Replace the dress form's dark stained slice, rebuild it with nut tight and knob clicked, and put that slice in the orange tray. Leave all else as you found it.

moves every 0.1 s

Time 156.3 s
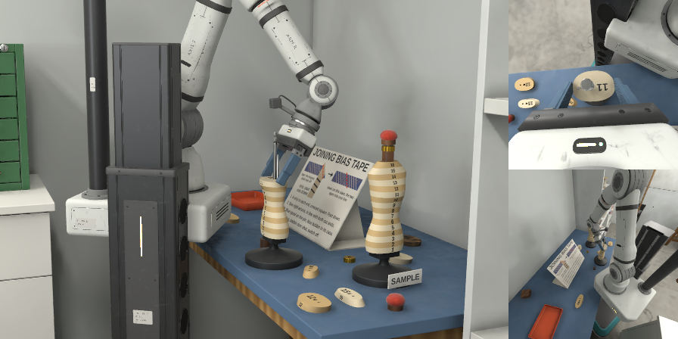C509 R510574661451585481464500593077e483454696

hold
hold
hold
R502498500
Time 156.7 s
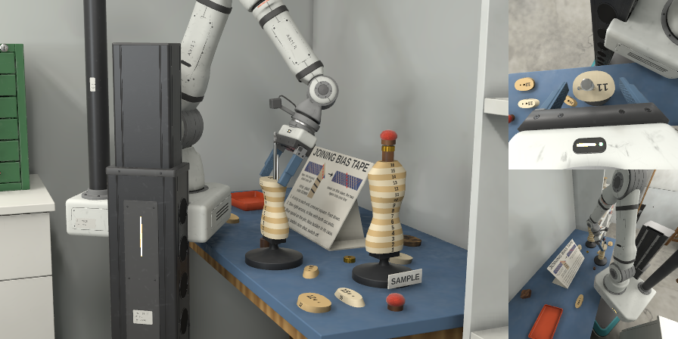C509 R510574661451585481464500593097e483454696

R509490498
R518481494
R529480483
R535485472
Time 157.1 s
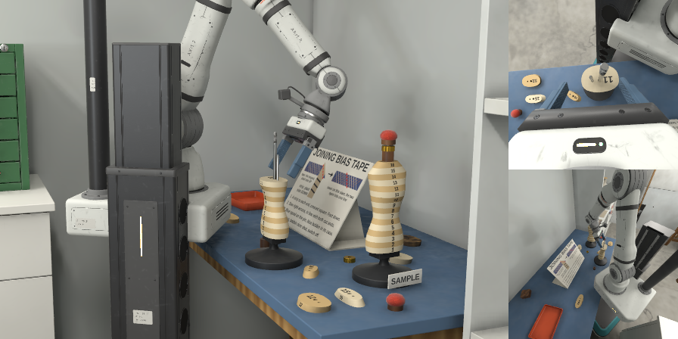C509 R517568658451585481464500593097e484454696

R529494460
R517501452
R504507447
R496511447499501500505
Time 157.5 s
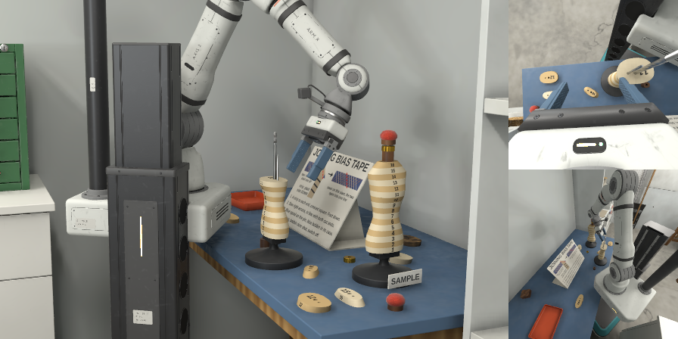C509 R525567642451585481464500593097e491459686

R491515448
R489519449
R489523450
R491526452
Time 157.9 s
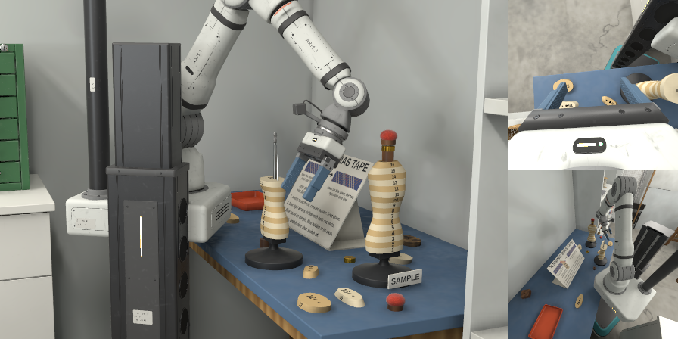C509 R520575618450585482465500594102e495465674

R495529455
R499533457
R505536460
R510539463
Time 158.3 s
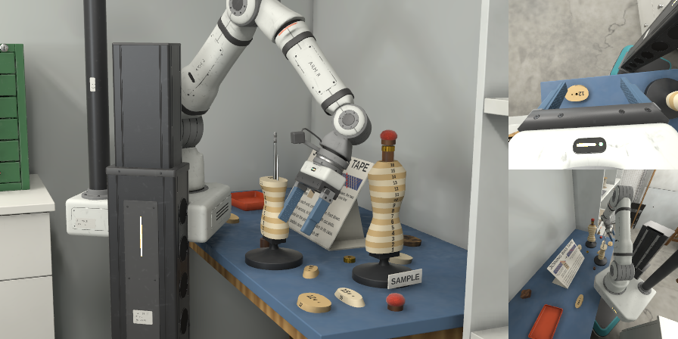C509 R520588600450585482465500594102e500476660

R516541468
R519542474
R517538482
R513530490
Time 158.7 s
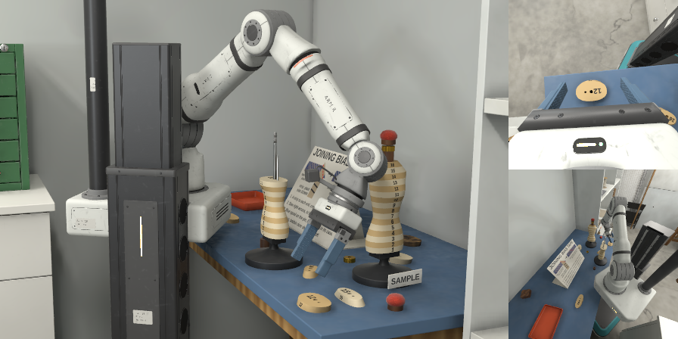C509 R526605588450585482465500594102e508492649

R507517496
hold
R500501501
hold
